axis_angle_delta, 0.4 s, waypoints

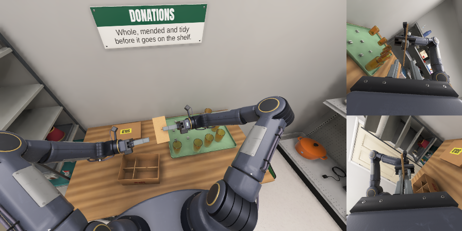R 443 -84 269, 0 100 0, 61 0 -79, 2. L 414 17 247, 0 -100 0, -61 0 80, 30. Base. Head -15 47. Camera 50 -21 800, 65 -18 -74, -26 -96 0

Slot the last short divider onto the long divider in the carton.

right position: 0.0 -0.1 0.0; gripper: 0.0
left position: 0.7 -5.9 0.7; rotation: -0.21 -0.98 0.01 0.4
base: 0.0 0.0 0.0
